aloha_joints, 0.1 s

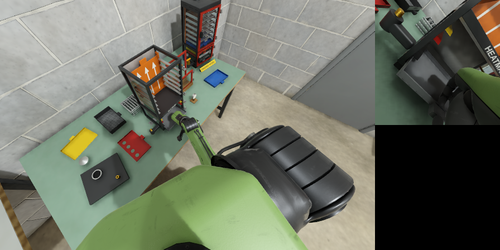R joints -6 0 104 -50 -24, 488 -172 748, 23 -25 -94, 94 32 15, 5, tips 16 32 106, 18 61 108, 6 44 66, -10 38 59. Torso joints 707. Base. Head -28 61. Camera 107 -30 1443, 42 -22 -88, -47 -88 0
[-0.105, 0.006, 1.822, -0.869, -0.412, 0.05, 0.016, 0.032, 0.106, 0.018, 0.061, 0.108, 0.006, 0.044, 0.066, -0.010, 0.038, 0.059, 0.707, 0.000, 0.000, 0.000, -0.485, 1.073]

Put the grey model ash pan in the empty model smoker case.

[-0.061, -0.008, 1.783, -0.878, -0.416, 0.00, 0.019, 0.046, 0.098, 0.021, 0.046, 0.099, 0.006, 0.044, 0.066, -0.010, 0.038, 0.059, 0.707, 0.000, 0.000, 0.000, -0.485, 1.072]
